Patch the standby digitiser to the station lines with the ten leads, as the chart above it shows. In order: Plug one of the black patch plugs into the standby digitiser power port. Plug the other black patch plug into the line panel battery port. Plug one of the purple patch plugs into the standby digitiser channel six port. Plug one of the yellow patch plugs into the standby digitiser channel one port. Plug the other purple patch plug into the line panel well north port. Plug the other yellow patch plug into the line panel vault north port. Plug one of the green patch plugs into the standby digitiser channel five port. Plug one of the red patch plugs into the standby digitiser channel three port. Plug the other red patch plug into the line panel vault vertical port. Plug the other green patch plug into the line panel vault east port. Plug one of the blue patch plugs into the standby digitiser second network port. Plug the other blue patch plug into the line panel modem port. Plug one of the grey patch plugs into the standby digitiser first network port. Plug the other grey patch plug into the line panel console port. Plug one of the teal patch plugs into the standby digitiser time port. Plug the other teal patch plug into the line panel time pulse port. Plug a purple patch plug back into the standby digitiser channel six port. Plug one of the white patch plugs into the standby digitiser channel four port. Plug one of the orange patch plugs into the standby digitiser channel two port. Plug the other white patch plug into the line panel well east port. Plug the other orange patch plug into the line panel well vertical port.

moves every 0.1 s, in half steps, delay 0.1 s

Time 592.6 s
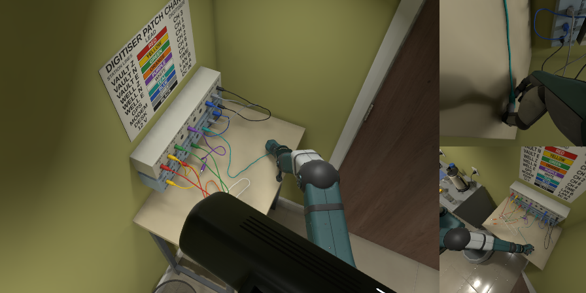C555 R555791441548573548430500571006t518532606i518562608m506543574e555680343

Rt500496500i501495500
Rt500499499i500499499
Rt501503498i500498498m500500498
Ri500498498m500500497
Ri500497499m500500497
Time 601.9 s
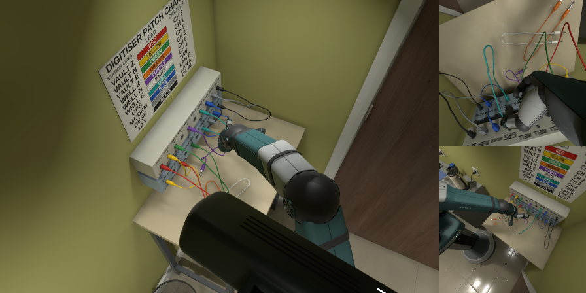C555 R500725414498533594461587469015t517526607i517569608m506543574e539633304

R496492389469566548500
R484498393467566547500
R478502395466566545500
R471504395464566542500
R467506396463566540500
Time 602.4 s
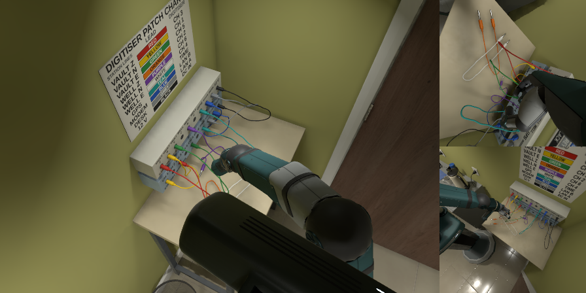C555 R500725387527561574418555485016t517526607i517569608m506543574e542626290

R465508396463566538500
R465508398464566536500
R465508398464566534500
R463508397463566532500
R464508402464564528500
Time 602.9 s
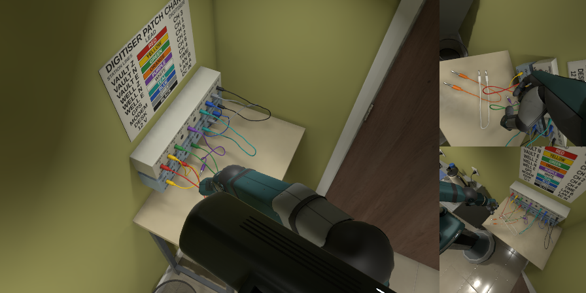C555 R492728357533590528408525529016t517526607i517569608m506543574e545622279

R469508422472550520500
R477506445480534513500
R487502470490518508500
R493500488
hold
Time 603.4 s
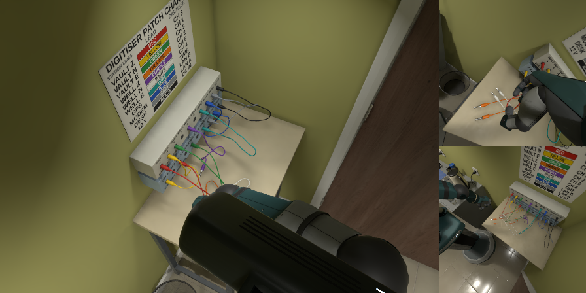C555 R486730338522597496422520559016t517526607i517569608m506543574e547621273

hold
B501500500
B507500499
B514500498
B516500497
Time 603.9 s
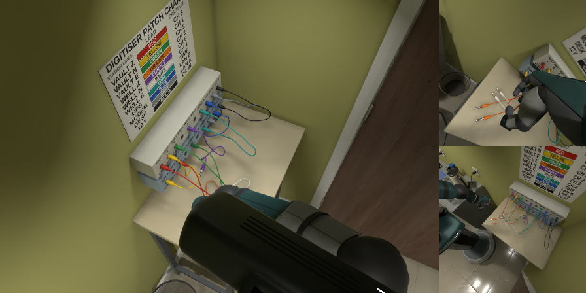C555 R486730338522597496422520559016t517526607i517569608m506543574e548621274

hold
B503500498
hold
B502500501
B503500501
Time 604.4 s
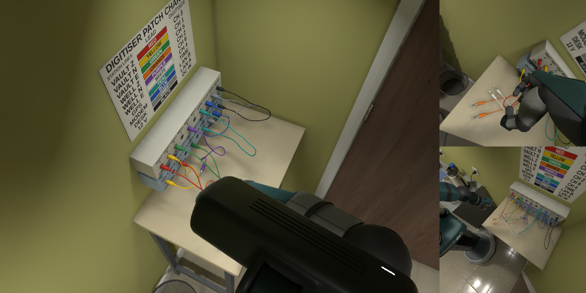C555 R488730343522597496422520560016t517526607i517569608m506543574e550621278

B504500500
B505500500
B506500499
B507500499
B507500499
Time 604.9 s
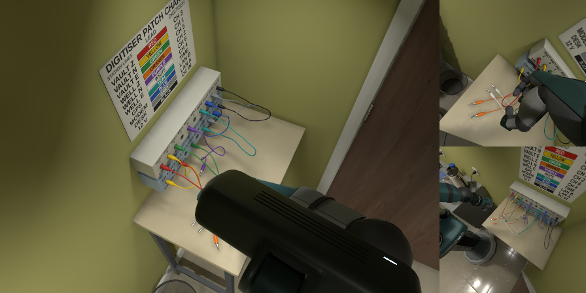C555 R490730345522597496422520560016t517526607i517569608m506543574e551621280

B508500499
B508500499
B509500499
B509500499
B510500498
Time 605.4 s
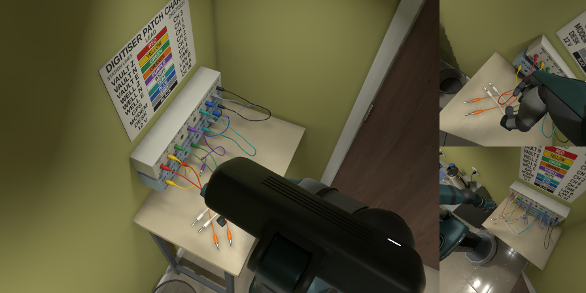C555 R492730350522597495422520560016t517526607i517569608m506543574e553621284

B510500498
B511500498
B511500499
B510500499
B510500499
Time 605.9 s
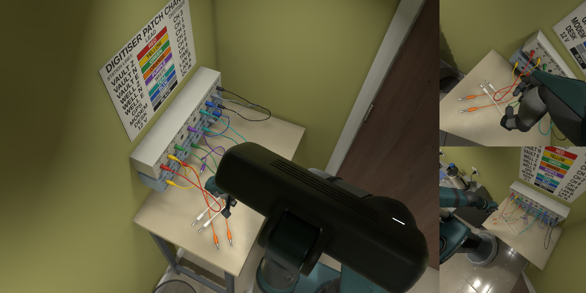C555 R495730355522597495423520560016t517526607i517569608m506543574e556621290

B511500499
B511500499
B510500499
B509500499
B509500499
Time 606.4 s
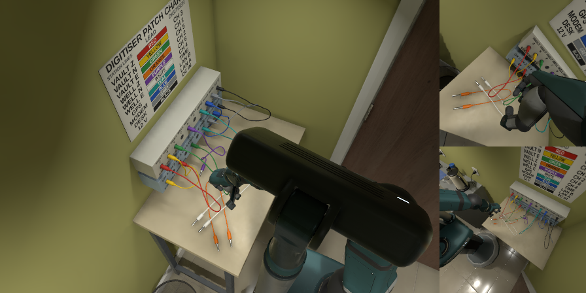C555 R498730360522597495423520561016t517526607i517569608m506543574e559621295

B509500499
B509500499
B508500499
B507500499
B506500499
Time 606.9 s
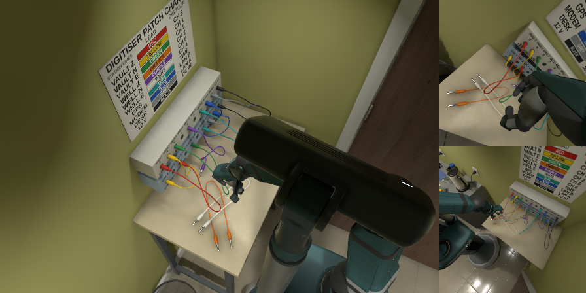C555 R501730365522597495423520561016t517526607i517569608m506543574e561621299

B505500500
B505500500
B504500500
B503500500
hold
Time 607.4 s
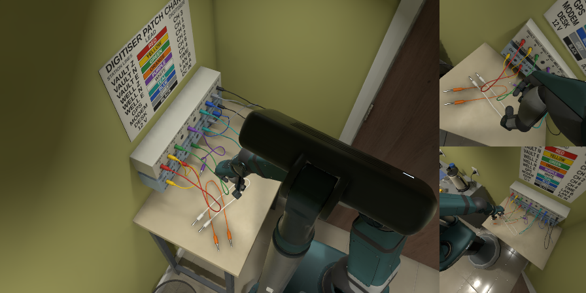C555 R502730367522597495423520561016t517526607i517569608m506543574e562621301

B501500500
hold
hold
hold
hold
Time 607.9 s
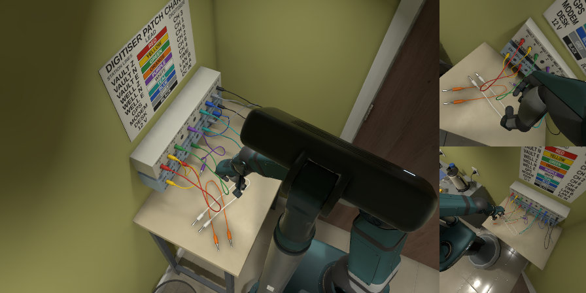C555 R503730368522597495423520561016t517526607i517569608m506543574e563621302

hold
hold
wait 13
B500500496
B500500483
B500500465
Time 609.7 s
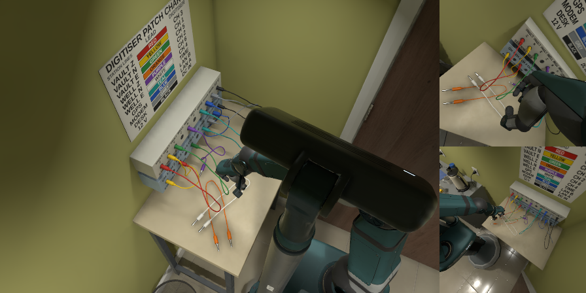C555 R503730368522597495424520562016t517526607i517569608m506543574e563621302

R502500501 B500500451
R501500498 B502500440
B505500434
R501500502 B509501435
B506502459
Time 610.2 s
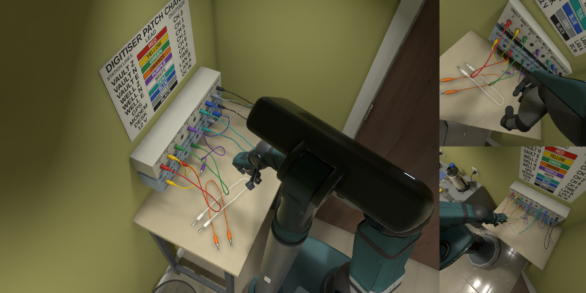C555 R519730376521597492435520574016t517526607i517569608m506543574e566621301

B502502487
R490496489 B505502504
B514502513
B526502516
B537502517
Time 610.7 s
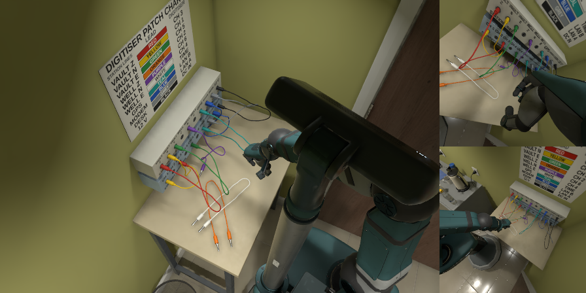C555 R525730382521597491436520574016t517526607i517569608m506543574e571621305

B546502521
R498500499 B553502525
B559502528
B564502530
B566502532
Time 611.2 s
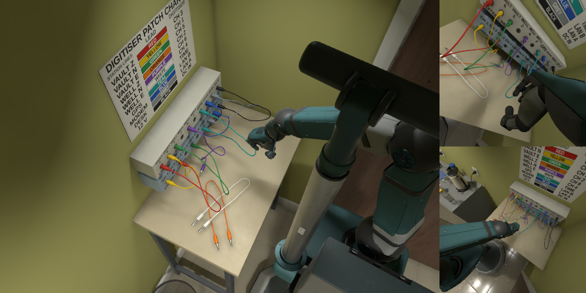C555 R529730399521597494427520566016t517526607i517569608m506543574e584621327

B566502533
B564501532
B561501530
B556501530
B549500527
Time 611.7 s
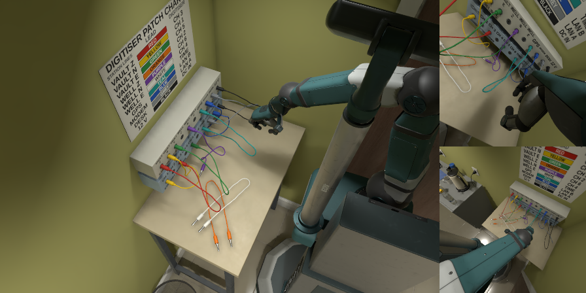C555 R533730422522597497419520555016t517526607i517569608m506543574e597621357

B542500522
B533500518
R500500500 B523499512
R501500498 B512499506
B504499507
